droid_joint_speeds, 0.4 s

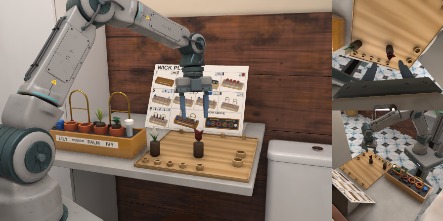R joints -14 34 -24 83 4 72 -57, 599 -53 154, -13 -15 -98, 75 -66 0, 61. Torso joints 492. Camera -190 -641 427, 72 65 -25, 67 -75 -2

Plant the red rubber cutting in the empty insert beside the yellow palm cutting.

[0.15, -0.18, 0.02, 0.25, 0.38, -0.35, 0.16, 0.45, 0.000]
